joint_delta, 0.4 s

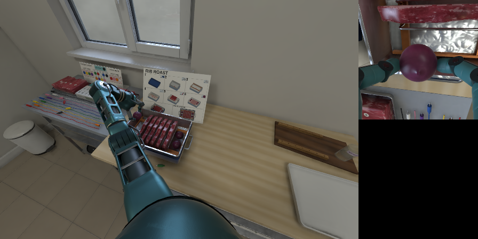R joints -34 64 48 -47 -96 -105, 644 263 113, 18 -3 -98, -62 77 -14, 93, tips 0 -35 152, 30 17 152, -82 47 145. Torso joints 545. Base. Head 0 47. Camera 110 0 639, 68 0 -73, 0 -100 0

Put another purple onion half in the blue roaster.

R500441525503526521485t500509498i489493497m500500500 B500500500
